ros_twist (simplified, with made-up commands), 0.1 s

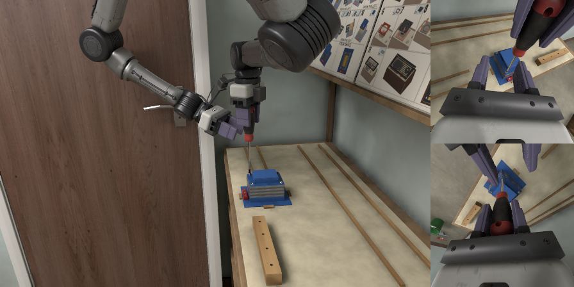R 266 158 232, 0 0 -100, 73 69 0, 33. L 242 215 186, 75 -55 -36, -59 -81 0, 45. Base. Camera 70 -701 489, 11 93 -34, 99 -14 -5

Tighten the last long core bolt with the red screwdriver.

right_twist: {linear: {x: 0.000, y: 0.000, z: 0.000}, angular: {x: -0.03, y: 0.00, z: -2.17}}
right_gripper: {position: 0.000}
left_twist: {linear: {x: 0.000, y: 0.000, z: 0.000}, angular: {x: 0.00, y: 0.00, z: 0.00}}
left_gripper: {position: 0.045}
cmd_vel: {linear: {x: 0.000, y: 0.000}, angular: {z: 0.00}}
